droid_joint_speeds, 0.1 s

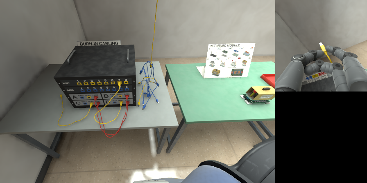R joints 151 45 -117 112 -64 -29 -82, 870 -297 1671, 97 -12 -20, -21 -83 -52, 0, tips 0 -2 170, 15 23 178, -15 -24 120. Torso joints 757. Base. Head -14 46. Camera 133 -26 1574, 67 -16 -72, -24 -97 0

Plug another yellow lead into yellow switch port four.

[0.03, -0.05, 0.05, -0.19, 0.02, 0.10, -0.09, 1.00, 0.000, 0.000, 0.000, 0.000, 0.000, 0.000, 0.000, 0.000, 0.000, -0.002, 0.000, 0.000, 0.00, 0.00, 0.00]
